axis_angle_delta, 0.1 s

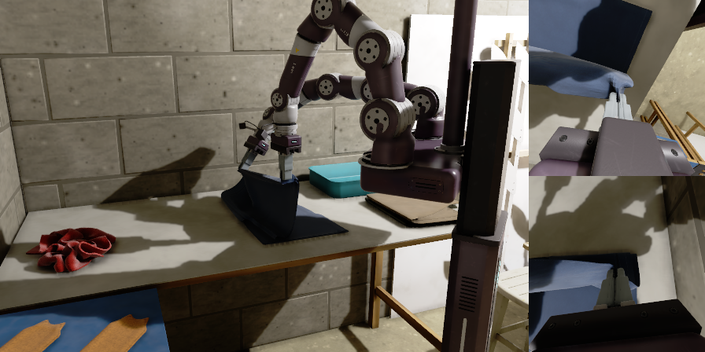R 689 -98 930, 29 50 -81, 87 -50 1, 5. L 370 139 999, -1 -1 -100, -86 50 0, 4. Base. Camera -250 1231 1342, 52 -81 -27, -85 -53 -2

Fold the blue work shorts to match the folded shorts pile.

right position: 0.0 0.0 -0.1; gripper: 0.0
left position: -0.1 -0.2 -0.1; rotation: 0.99 -0.07 0.08 0.2; gripper: 0.0
base: 0.0 0.0 0.0
